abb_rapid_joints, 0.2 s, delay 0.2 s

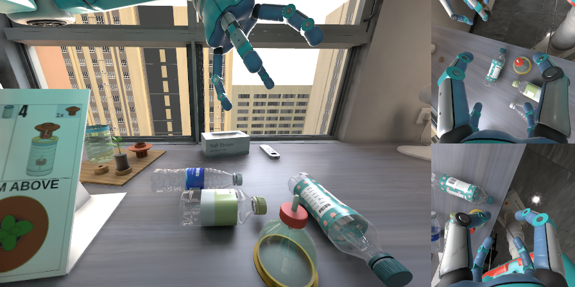R joints 93 49 -63 118 105 -97 -100, 357 -119 237, -1 -1 -100, -98 -17 1, 57, tips 0 -35 123, 35 0 123, 0 35 123, -35 0 123. L joints 92 71 -68 120 -58 58 -108, 386 112 281, 0 -60 -80, -99 -9 8, 121, tips 0 67 123, 68 0 123, 0 -67 123, -67 0 123. Torso joints 397. Base. Head 32 18. Camera 156 49 252, 81 50 -31, 53 -85 0
T_ROB_R: MoveAbsJ [93.1,48.7,-62.8,117.9,104.6,-97.1,-99.7], vmax, fine, tool0;
T_ROB_R: g_MoveTo 56.6;
T_ROB_R: Set_thumb [0.0,-35.0,122.8];
T_ROB_R: Set_index [35.0,0.0,123.3];
T_ROB_R: Set_middle [0.0,35.0,123.3];
T_ROB_R: Set_ring [-35.0,0.0,123.3];
T_ROB_L: MoveAbsJ [91.6,71.5,-68.2,119.8,-58.1,58.3,-108.0], vmax, fine, tool0;
T_ROB_L: g_MoveTo 121.5;
T_ROB_L: Set_thumb [0.0,67.5,123.0];
T_ROB_L: Set_index [67.6,0.0,123.3];
T_ROB_L: Set_middle [0.0,-67.4,123.2];
T_ROB_L: Set_ring [-67.2,0.0,123.2];
Set_torso [396.6];
Set_base [0.0,0.0,0.0];
Set_head [31.9,18.1];

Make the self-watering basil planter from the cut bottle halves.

T_ROB_R: MoveAbsJ [95.7,32.7,-66.9,108.4,99.7,-94.8,-93.9], vmax, fine, tool0;
T_ROB_R: g_MoveTo 56.7;
T_ROB_R: Set_thumb [0.0,-35.0,122.9];
T_ROB_R: Set_index [35.6,0.0,123.5];
T_ROB_R: Set_middle [0.0,35.6,123.5];
T_ROB_R: Set_ring [-35.6,0.0,123.5];
T_ROB_L: MoveAbsJ [87.8,79.2,-65.6,115.6,-42.2,54.7,-96.0], vmax, fine, tool0;
T_ROB_L: g_MoveTo 121.6;
T_ROB_L: Set_thumb [0.0,68.1,123.3];
T_ROB_L: Set_index [67.9,0.0,123.2];
T_ROB_L: Set_middle [0.0,-67.5,123.6];
T_ROB_L: Set_ring [-67.8,0.0,123.2];
Set_head [31.8,18.1];
